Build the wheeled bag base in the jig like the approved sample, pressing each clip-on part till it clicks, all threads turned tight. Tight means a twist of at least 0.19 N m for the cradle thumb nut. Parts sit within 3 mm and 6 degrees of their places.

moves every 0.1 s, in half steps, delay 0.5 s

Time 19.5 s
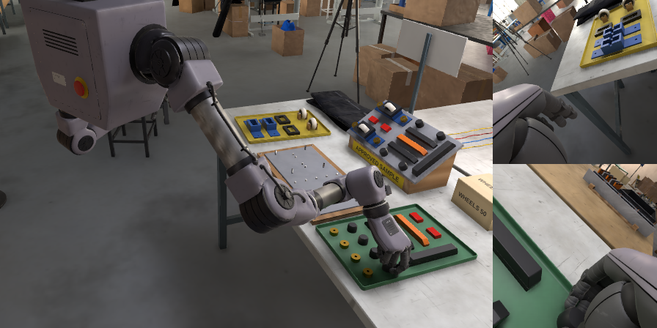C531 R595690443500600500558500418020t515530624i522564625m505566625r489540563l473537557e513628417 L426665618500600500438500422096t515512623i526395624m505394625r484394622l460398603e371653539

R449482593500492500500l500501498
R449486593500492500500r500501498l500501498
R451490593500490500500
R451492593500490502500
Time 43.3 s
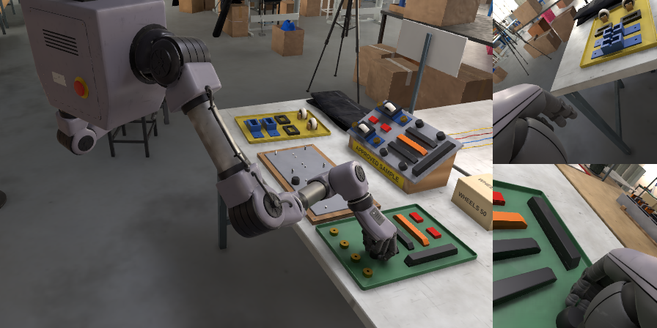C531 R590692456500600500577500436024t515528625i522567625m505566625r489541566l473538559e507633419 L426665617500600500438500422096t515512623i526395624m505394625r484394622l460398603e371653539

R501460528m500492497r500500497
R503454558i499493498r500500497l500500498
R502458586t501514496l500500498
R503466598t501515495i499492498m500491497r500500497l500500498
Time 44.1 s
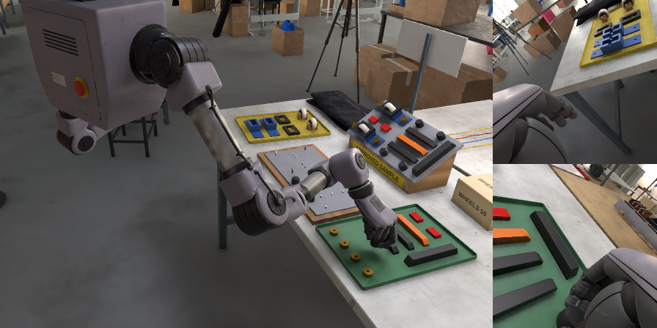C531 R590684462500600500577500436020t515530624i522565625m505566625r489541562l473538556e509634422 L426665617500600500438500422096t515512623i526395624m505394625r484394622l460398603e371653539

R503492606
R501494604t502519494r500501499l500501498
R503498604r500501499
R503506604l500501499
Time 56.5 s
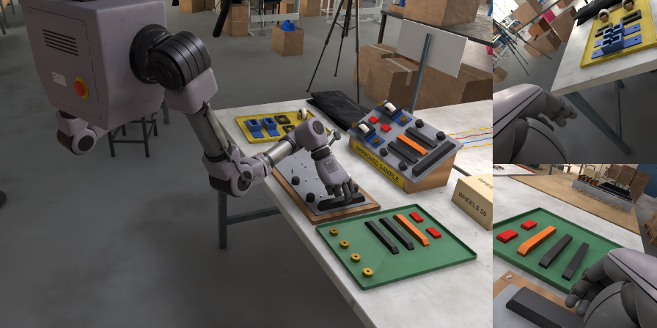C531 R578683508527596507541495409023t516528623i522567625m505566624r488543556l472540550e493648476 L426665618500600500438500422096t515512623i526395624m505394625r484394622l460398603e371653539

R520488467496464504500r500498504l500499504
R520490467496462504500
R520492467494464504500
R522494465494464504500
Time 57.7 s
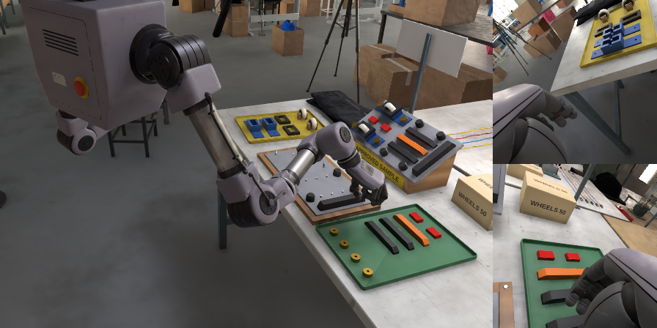C531 R590673489506599510595498469027t515526624i522568625m505568625r489540566l473538560e507640433 L426665617500600500438500422096t515512623i526395624m505394625r484394622l460398603e371653539

R518512469494464500500
R517516473494464500500
R513522479494466500500
R507526488496478498500
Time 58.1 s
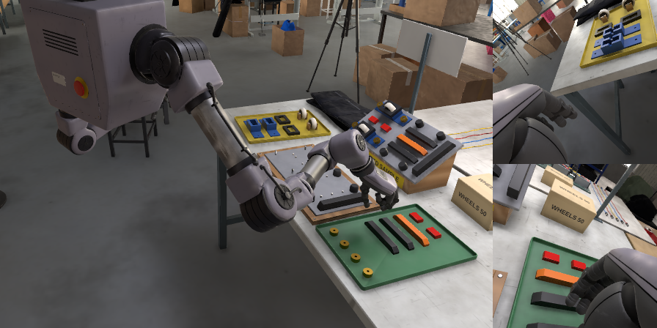C531 R594673482501600506600499496027t515526624i522568625m505568625r489540566l473538560e514628417 L426665617500600500438500422096t515512623i526395624m505394625r484394622l460398603e371653539

R504526496
R500516500
hold
R500500500
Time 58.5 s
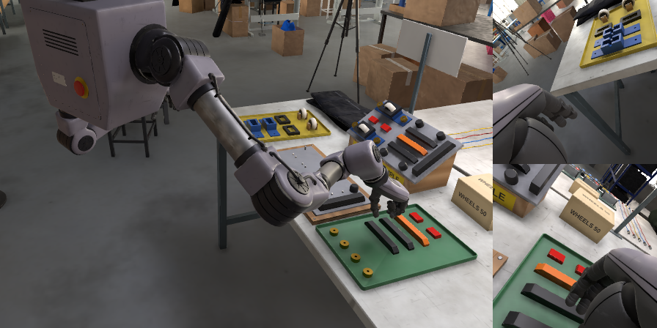C531 R598676475500600502597500524027t515526624i522568625m505568625r489540566l473538560e519616409 L426665617500600500438500422096t515512623i526395624m505394625r484394622l460398603e371653539

hold
R500504500
R500520502
R498536502
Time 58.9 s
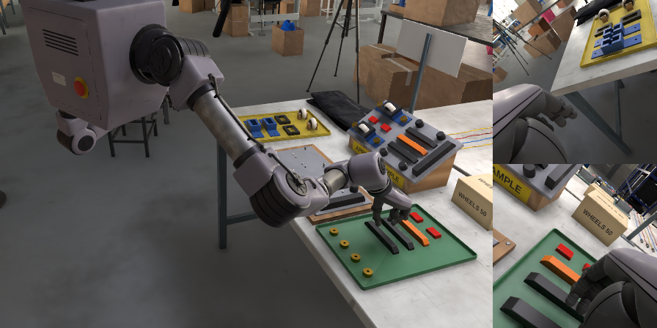C531 R599681474500600500594500533027t515526624i522568625m505568625r489540566l473538560e518618409 L426665618500600500438500422096t515512623i526395624m505394625r484394622l460398603e371653539

R496546502
R498542502t500501500i500499500m500499500
R500530500t500505500i500496500m500495500
R500520500
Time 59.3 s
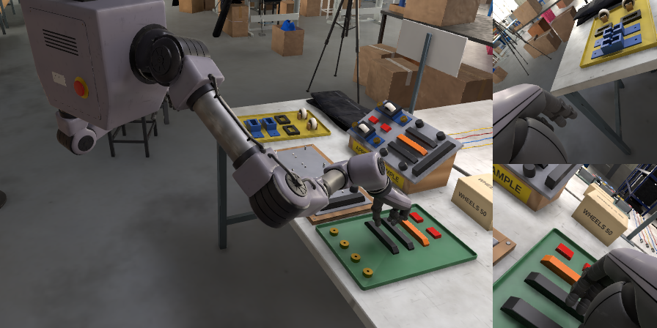C531 R599681474500600500594500533027t515526624i522568625m505568625r489540566l473538560e518618409 L426665618500600500438500422096t515512623i526395624m505394625r484394622l460398603e371653539

Ri500496500m500495500
Rt500504500i500496500m500495500
Ri500496500m500495500
Rt500501500i500496500m500499500
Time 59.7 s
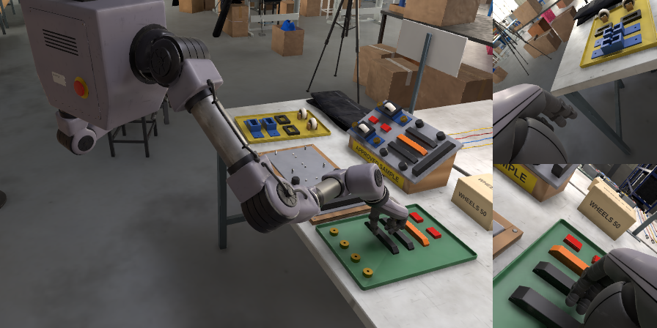C531 R599690474500600500594500533027t515526624i522568625m505568625r489540566l473538560e513626415 L426665618500600500438500422096t515512623i526395624m505394625r484394622l460398603e371653539

R500500500t500499500i500496500m500501500
Rt500506499i500499500m500497499
R500498500t501514496i500496498m500493497r500501498l500500498
R500488500t502522493i499493497m500490496r500500497
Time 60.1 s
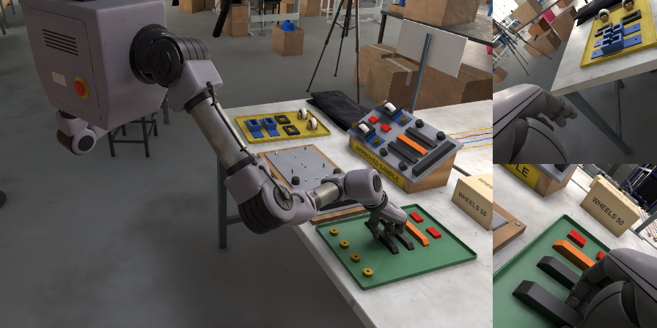C531 R599692474500600500594500533017t515531624i522563625m505562625r489540566l473538560e512628416 L426665617500600500438500422096t515512623i526395624m505394625r484394622l460398603e371653539

R498472502i499491497m500490496l500500497
R487456519i499490497m500489496r500500497
R472448541500498502500r500500497l500500498
R457454562l500500498
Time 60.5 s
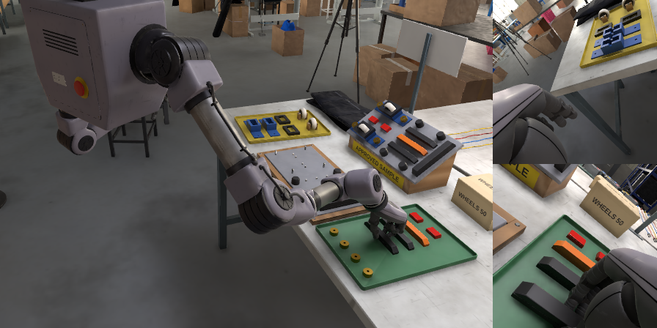C531 R599692474500600500594500533016t515530625i522561626m505562626r489540566l473538560e512628416 L426665617500600500438500422096t515512623i526395624m505394625r484394622l460398603e371653539

R448462575r500500497l500500498
R442472581
R440478583500498500500m500490495r500501497l500501498
R442484583
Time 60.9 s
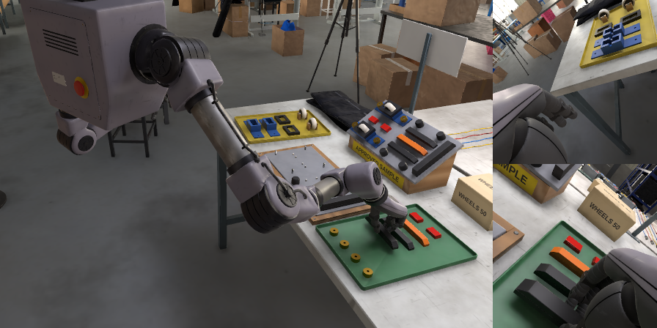C531 R598686476501600500594500533013t515533624i522561625m505560625r489540562l473538557e514625413 L426665617500600500438500422096t515512623i526395624m505394625r484394622l460398603e371653539

R440488585
R440492587r500501499l500501498
R440496585
R442502583500498500500
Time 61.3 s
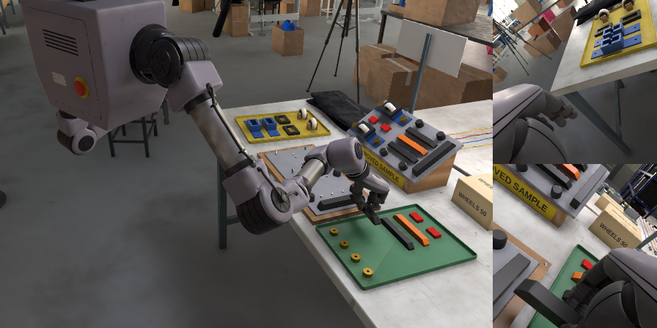C531 R587678491500600500594500533013t515533624i522561625m505560626r489540559l473538555e510632420 L426665617500600500438500422096t515512623i526395624m505394625r484394622l460398603e371653539

R442510581r500501499l500501499
R448524571
R459534556
R479534529
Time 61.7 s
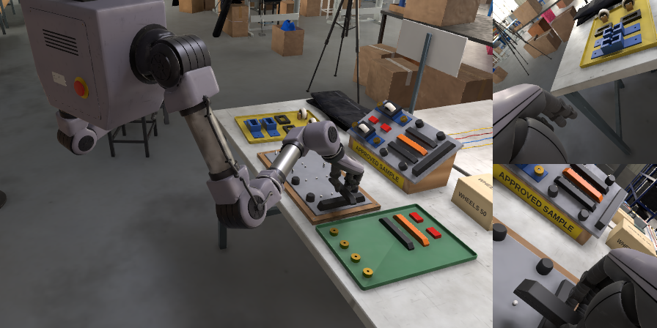C531 R574675509500600500594500534013t515533624i522561625m505560625r488541557l473539553e498647441 L426665618500600500438500422096t515512623i526395624m505394625r484394622l460398603e371653539

R495528510
R502516500
R500506498
hold
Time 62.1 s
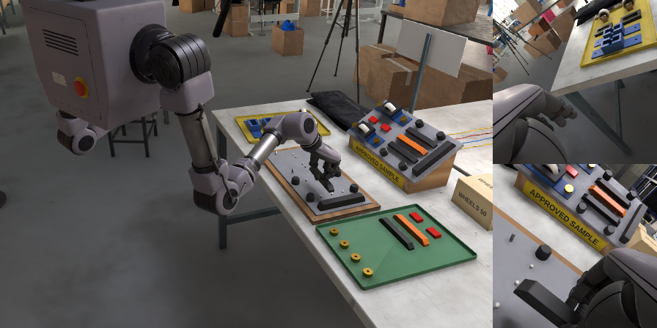C531 R562677526500600500594500535013t515533624i522561625m505560625r488542556l472540551e482653464 L426665618500600500438500422096t515512623i526395624m505394625r484394622l460398603e371653539

hold
R500508500500494502500
R500518502500490502500
R500522500
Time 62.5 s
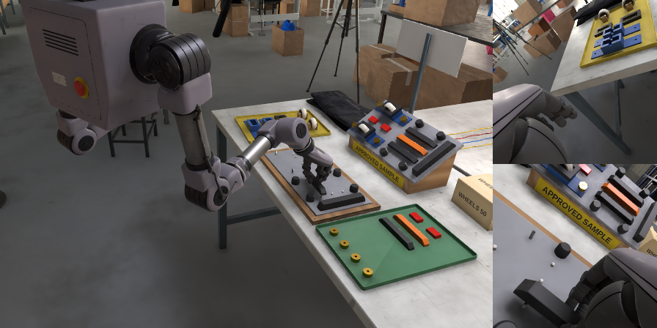C531 R559683530500600500594500535013t515533624i522561625m505560625r488543556l472540551e478653467 L426665617500600500438500422096t515512623i526395624m505394625r484394622l460398603e371653539

R500518500
R500512500
hold
hold
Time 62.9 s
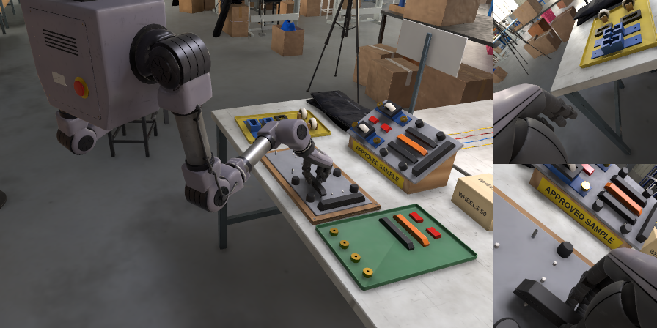C531 R559684530499600500593501538013t515533624i522561625m505560625r488543556l472540551e478653467 L426665618500600500438500422096t515512623i526395624m505394625r484394622l460398603e371653539

hold
R498508498t503531486i499485494m500485492r500500501
R494516496t506543476i498478490m500478488
R490526495t506544475i498477490m500478488
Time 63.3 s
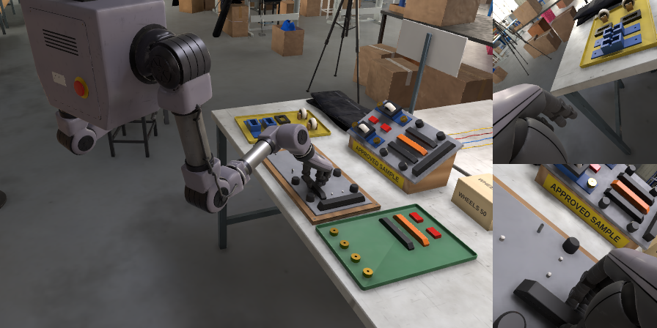C531 R559688530499600500592501539013t515533624i522561625m505560625r488543556l472540551e478653466 L426665618500600500438500422096t515512623i526395624m505394625r484394622l460398603e371653539

R486538491t506544475i498477490
R486538491t506544474m500477488r500500499
hold
hold
hold
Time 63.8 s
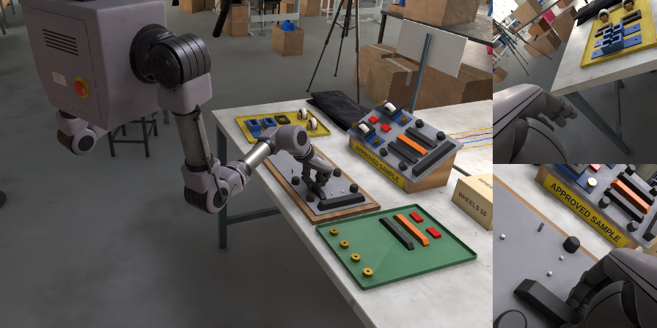C531 R559688530500600500592500539012t515533624i522560625m505560625r488543556l472540551e477653465 L426665618500600500438500422096t515512623i526395624m505394625r484394622l460398603e371653539

R494518494t503524491i499488496m500488495
R500502500t500500501i500499500m500499500
R500502500498498502500t500499500i500501500m500500499
R500500500m500501500
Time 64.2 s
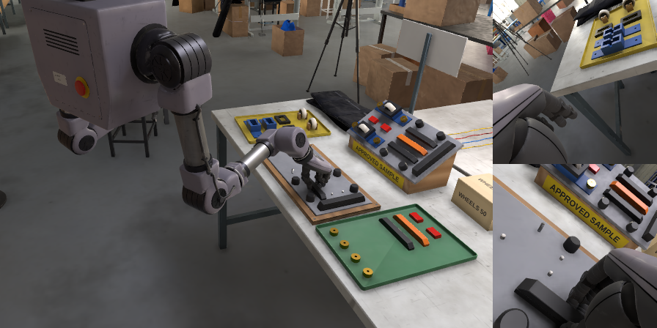C531 R559689530501600501592498539011t515534624i522560625m505560625r488543556l472540551e476653465 L426665618500600500438500422096t515512623i526395624m505394625r484394622l460398603e371653539

R498490500t500501499i500501500
R504474498t500500499i500501500m500501500
R523458483500502500500t500498499i500502499m500502499
R546454466
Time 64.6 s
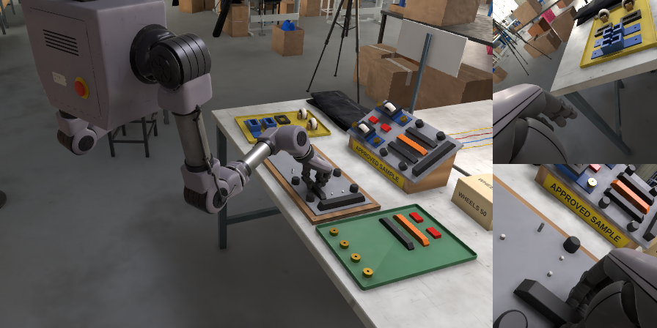C531 R559688530500600500592500539014t515532625i522561625m505560625r488543556l472540551e477653465 L426665617500600500438500422096t515512623i526395624m505394625r484394622l460398603e371653539

R566460451500502500500t500494500i501506500m500505500r500499504l500499503
R575468442500502500500i500504501r500497506l500499504
R577476442500502500500t500497501r500498508l500499504
R579480440500502500500l500499505
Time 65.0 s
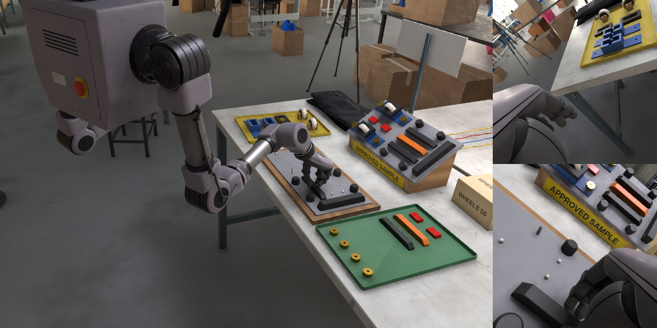C531 R559685529500600500592500539016t515531624i522563625m505562625r488543556l472540551e478653465 L426665618500600500438500422096t515512623i526395624m505394625r484394622l460398603e371653539

R581484438500502500500r500500504
R581488438500504500500m500501500l500499504
R581490438r500500502l500499502
R581492440
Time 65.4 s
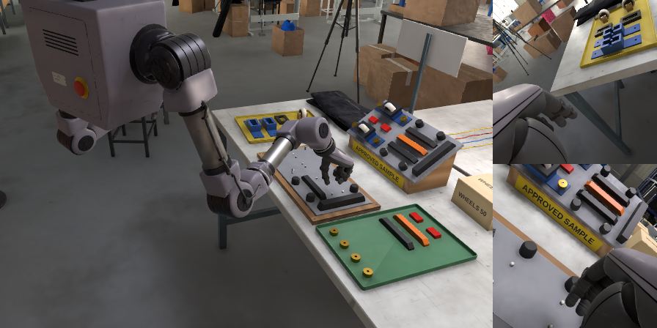C531 R574677519500600500593500538026t515526624i522568625m505567625r489541560l472539554e493650455 L426665617500600500438500422096t515512623i526395624m505394625r484394622l460398603e371653539

R581496440500502498500
R581498440500504498500
R579504440
R577510440500502500500
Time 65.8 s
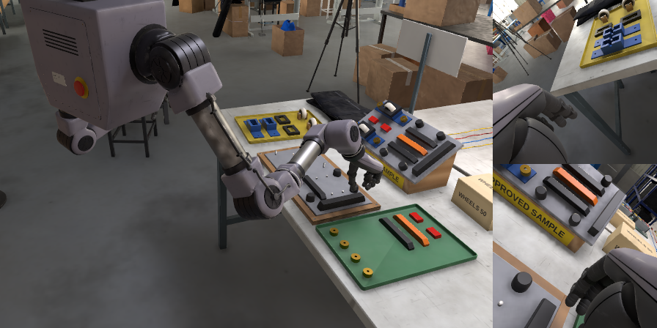C531 R591674506499600500593501536027t515526624i522568626m505567625r489540565l473538559e509641441 L426665617500600500438500422096t515512623i526395624m505394625r484394622l460398603e371653539

R569522446
R556530457500502498500
R529532478
R508530496
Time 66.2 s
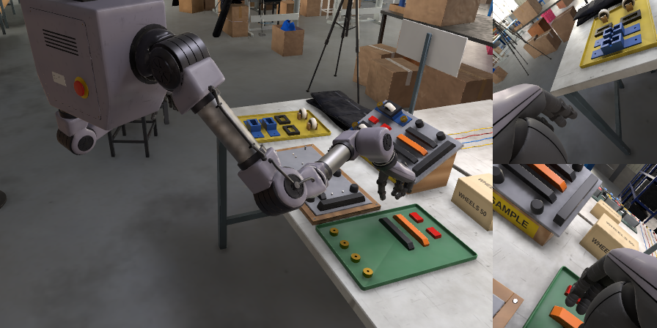C531 R609673493500600500594500534027t515526624i522568626m505568625r489540566l473538559e520631434 L426665617500600500438500422096t515512623i526395624m505394625r484394622l460398603e371653539

R498518502
hold
hold
hold
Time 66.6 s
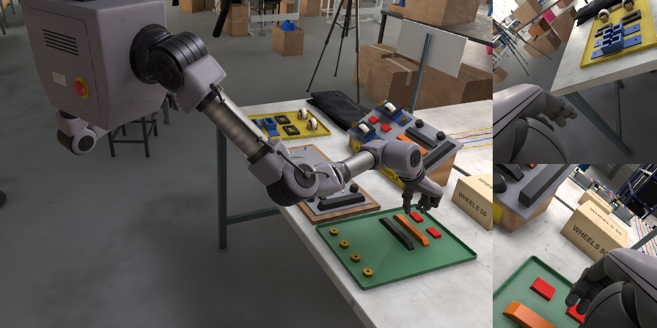C531 R623678482499600500594500533027t515526624i522568626m505568625r489540566l473538559e527626436 L426665617500600500438500422096t515512623i526395624m505394625r484394622l460398603e371653539

R498520500
R498540500
R498546502
R500540502t500502500i500498500m500499500
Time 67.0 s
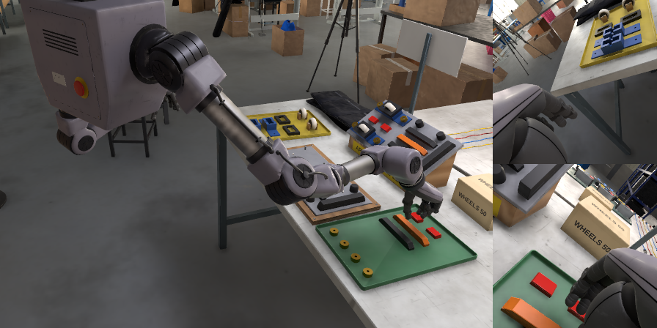C531 R623681482500600500594500533027t515526624i522568626m505568625r489540566l473538559e526627439 L426665617500600500438500422096t515512623i526395624m505394625r484394622l460398603e371653539

R500530500t500505500i499494500m500496500
R500520500
R500510500t500505500i499494500m500496500
Rt500504500i499494500m500496500
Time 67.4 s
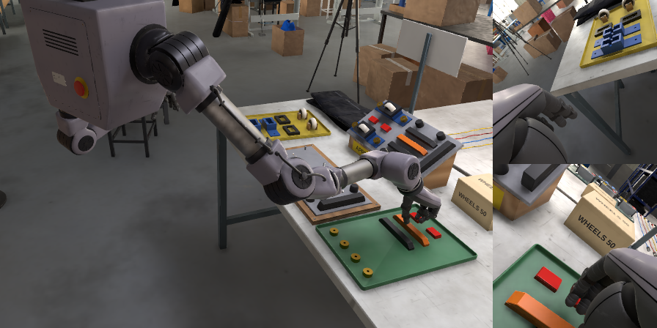C531 R623686482500600500594500533027t515526624i522568626m505568625r489540566l473538559e526629440 L426665617500600500438500422096t515512623i526395624m505394625r484394622l460398603e371653539

Rt500504500i500496500m500496500
Rt500499499i500499499m500496500
Rt500499499i500500499m500495500
Rt500507498i500494498m500499499
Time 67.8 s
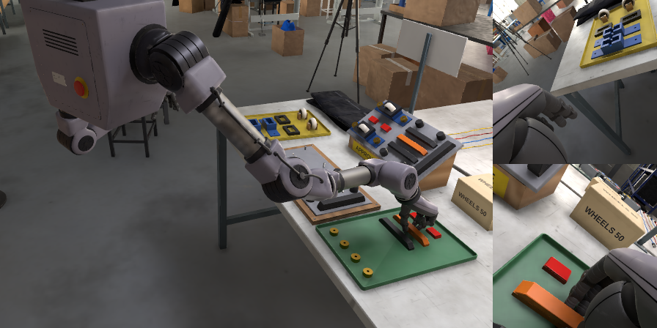C531 R623692482500600500594500533019t515530624i522563626m505565625r489540566l473538559e525630444 L426665617500600500438500422096t515512623i526395624m505394625r484394622l460398603e371653539

R500498500t501516496i499491498m500497498r500500497l500500498
R500486500t502523493i499488497m500494497
R496472502t503522493i499488496m500492496r500500497l500500497
R479456519i499487495m500491496r500500497
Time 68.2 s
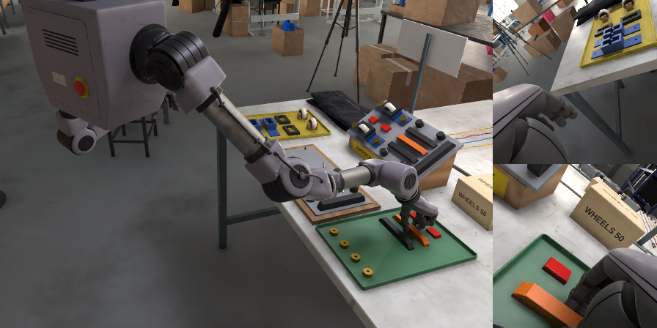C531 R623692482500600500594500533016t515530625i522561626m505561625r489540566l473538559e525630445 L426665618500600500438500422096t515512623i526395624m505394625r484394622l460398603e371653539

R458450540r500500497l500500498
R439456559l500500498
R428466570r500500497l500500498
R424474572
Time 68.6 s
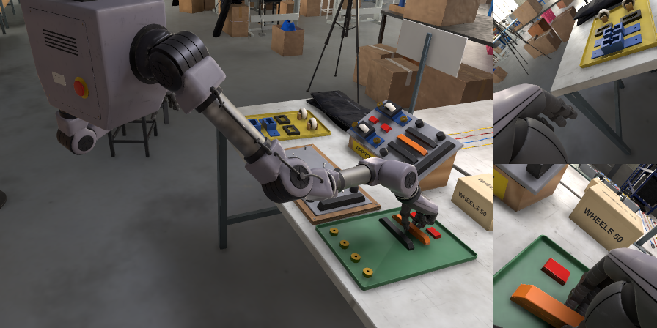C531 R623690482500600500594500533013t514532624i522560626m505561625r489540563l473538558e525630444 L426665618500600500438500422096t515512623i526395624m505394625r484394622l460398603e371653539

R422480574500498502500r500501497l500501498
R422484576
R420488578
R420492578r500501499l500501498
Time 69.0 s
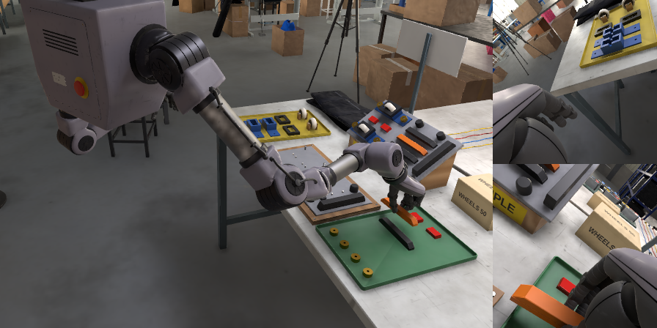C531 R613680492501600500594499533013t514532624i522559626m505560625r489540560l473538555e522632439 L426665617500600500438500422096t515512623i526395624m505394625r484394622l460398603e371653539

R422496576500498500500
R420500576
R422508574
R433520566
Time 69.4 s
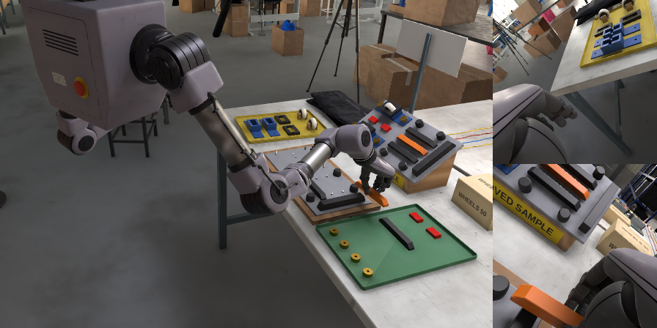C531 R595676508500600500594500534013t514532624i522559626m505560625r488541557l473539553e513639444 L426665617500600500438500422096t515512623i526395624m505394625r484394622l460398603e371653539

R447530553
R469532530
R490528509500498502500
R500516498
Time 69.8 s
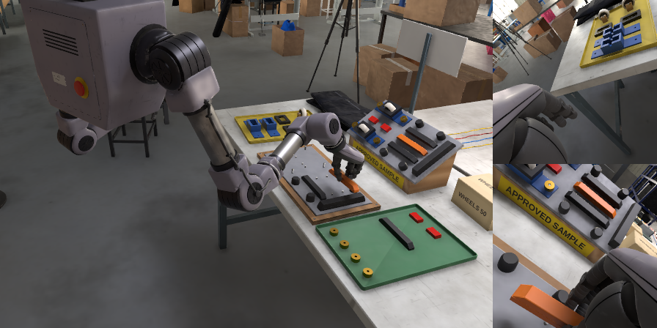C531 R578676524501600500594499534013t514532624i522559626m505560625r488542556l472539551e499648459 L426665618500600500438500422096t515512623i526395624m505394625r484394622l460398603e371653539

Rt505521493r500501499l500501499
hold
hold
R502506500506504496500
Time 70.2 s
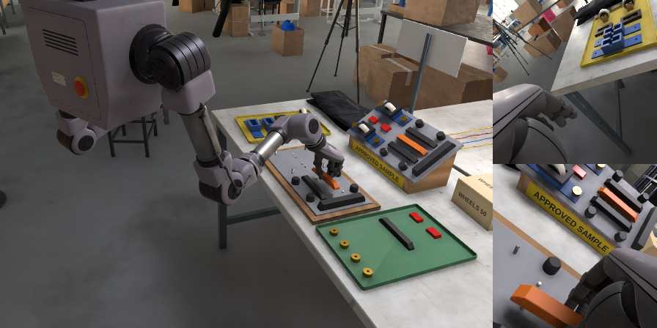C531 R568682533500600500594500535013t514532624i522559626m505560625r488542556l472539551e487651471 L426665618500600500438500422096t515512623i526395624m505394625r484394622l460398603e371653539

R502514502512506493500
R498516502510504495500
R498514500504502498500
R500512500t502521493i499486495m500493497
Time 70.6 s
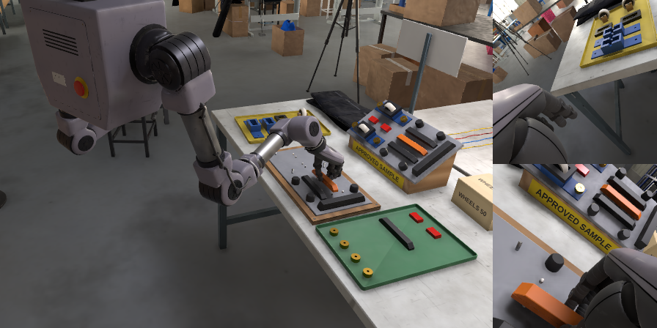C531 R568683533500600500594500535013t516532624i522560626m505560625r488543556l472540550e487651470 L426665618500600500438500422096t515512623i526395624m505394625r484394622l460398603e371653539

R502514500
R500510500
hold
hold
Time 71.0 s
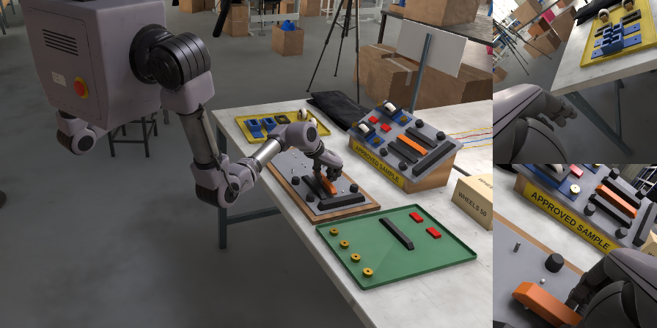C531 R568686533503600506594495532013t516532624i522560626m505560625r488543556l472540550e485652468 L426665617500600500438500422096t515512623i526395624m505394625r484394622l460398603e371653539

hold
R500498500
R500494500
R500492500500496500500
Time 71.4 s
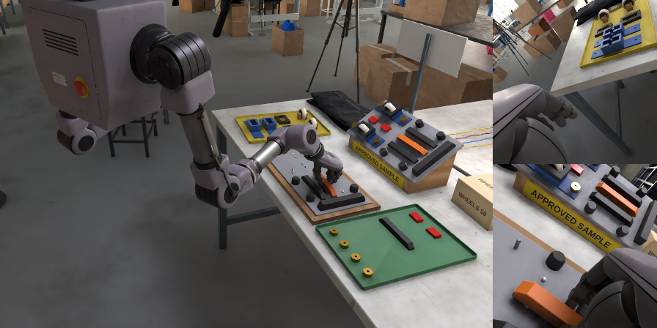C531 R569687533503600506595495532013t515532624i522560626m505560625r488543556l472540550e484652468 L426665617500600500438500422096t515512623i526395624m505394625r484394622l460398603e371653539

R500494498500492500500
R500498498
R500502500
R500508500
R500512500
hold
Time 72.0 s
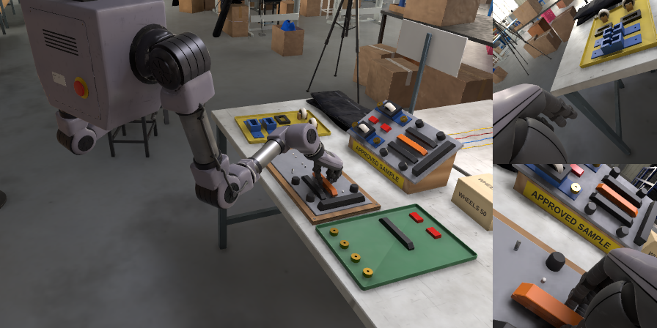C531 R569686534503600506594495533013t515532624i522560626m505560625r488543556l472540550e485652468 L426665618500600500438500422096t515512623i526395624m505394625r484394622l460398603e371653539

R500504500
hold
hold
R498508498t504532486i498480491m500488494r500500501l500500501
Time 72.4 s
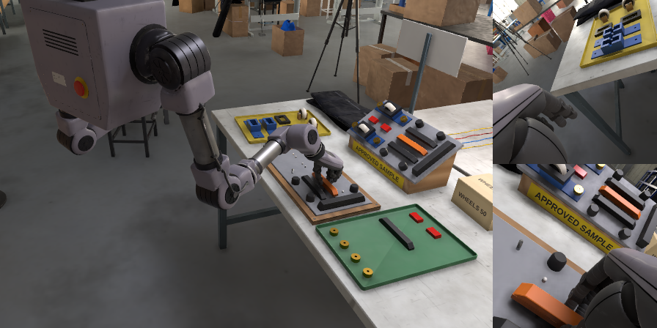C531 R569687533503600506593495535013t515532624i522559626m505560625r488543556l472540550e485652467 L426665618500600500438500422096t515512623i526395624m505394625r484394622l460398603e371653539

R494518496t507544476i498473487m500481490
R488532493t507545475
R483542489i498473487m500481490
R483544489498498502500t507545474i498474488m500480489r500500499
hold
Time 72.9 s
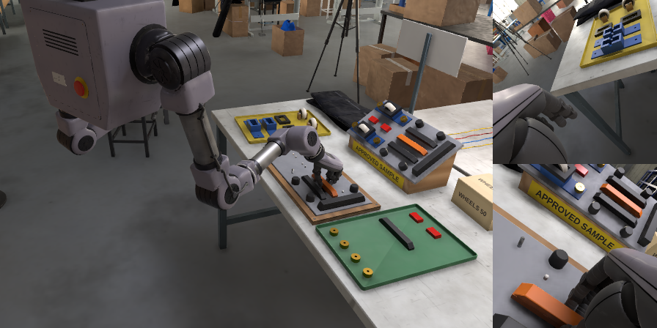C531 R568688533503600506593495535013t515532624i522559626m505560625r488543556l472540550e485652467 L426665618500600500438500422096t515512623i526395624m505394625r484394622l460398603e371653539

hold
hold
R492522494t504535483i498479491m500484492
R498504500t501513496i499493498m500494498
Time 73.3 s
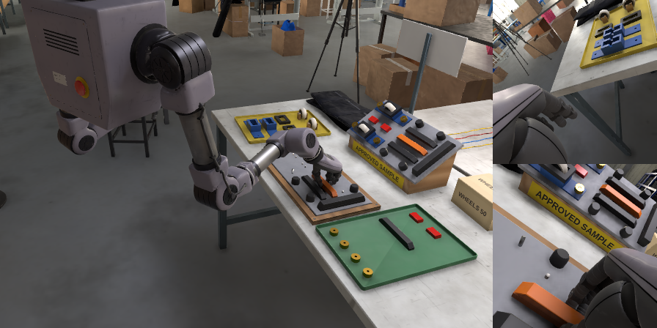C531 R568689533505600507593493536011t515534624i522559626m505560624r488543556l472540551e483652466 L426665618500600500438500422096t515512623i526395624m505394625r484394622l460398603e371653539

R500502500t500499500i500501500m500499500
R500500500m500501500
R500490500i500501500
R502476496t500500499m500501499
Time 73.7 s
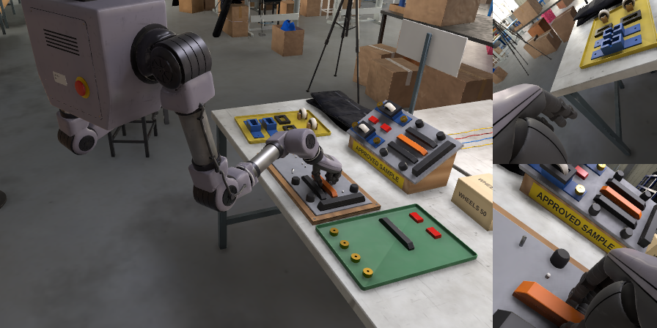C531 R568689533505600507593493536011t515534624i522560626m505560624r488543556l472540551e483652465 L426665618500600500438500422096t515512623i526395624m505394625r484394622l460398603e371653539

R517456479498502500500t500498499i500502499m500502499
R534448456
R551454437t500495501i501506500m500506501r500498504l500499503
R556468425498500502500t500495501r500497506l500499504
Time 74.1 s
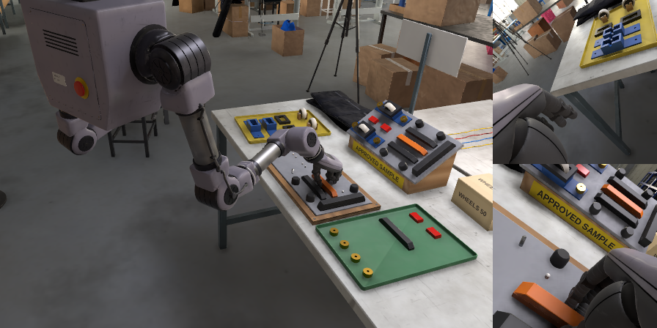C531 R568688533503600506593495536016t515531624i522562626m505562625r488543556l472540551e484652467 L426665618500600500438500422096t515512623i526395624m505394625r484394622l460398603e371653539

R560476421496502502500r500498508l500499504
R564482419m500501500l500499504
R564486419498502502500r500500504l500499504
R562490417r500500503l500499503
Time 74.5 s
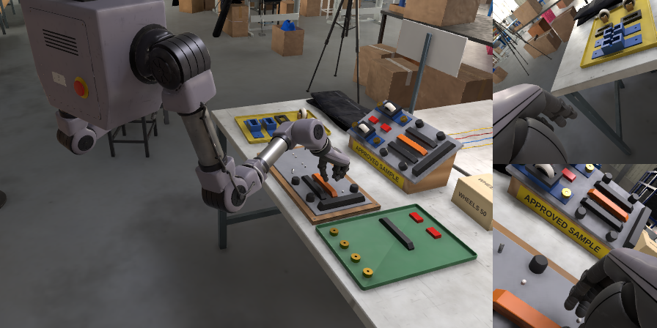C531 R573679527503600505593495535019t515530623i522564625m505564624r488543556l472540551e489651463 L426665618500600500438500422096t515512623i526395624m505394625r484394622l460398603e371653539

R562492419498500500500l500499502
R564496417496500500500
R562502419498502502500
R560510421
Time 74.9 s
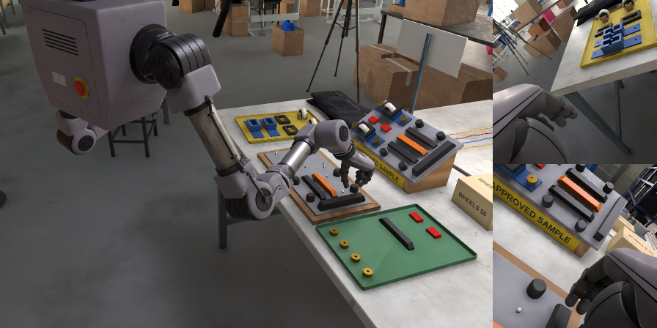C531 R587674510502600503594497535028t515526624i522568626m505568625r489540564l473539556e504645445 L426665618500600500438500422096t515512623i526395624m505394625r484394622l460398603e371653539

R553522431498502500500
R543532444
R525534471
R507528490
